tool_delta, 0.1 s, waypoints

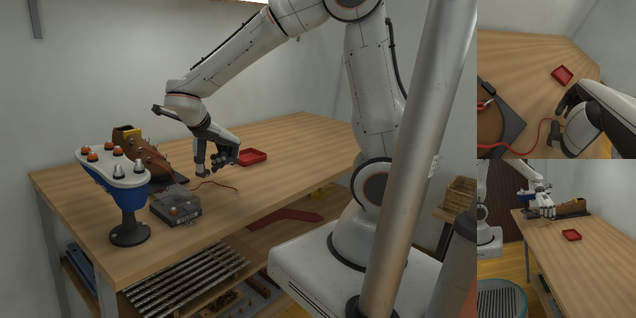R -63 413 886, 0 100 0, 58 0 82, 4, tips 24 48 155, 26 85 156, 9 62 106, -14 57 94, -30 56 85. Base. Camera 445, 2 37 93, 100 -4 0

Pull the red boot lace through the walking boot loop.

R480500485500501438499t500500500i500499500m500500500r500500500l500500500 B500500500
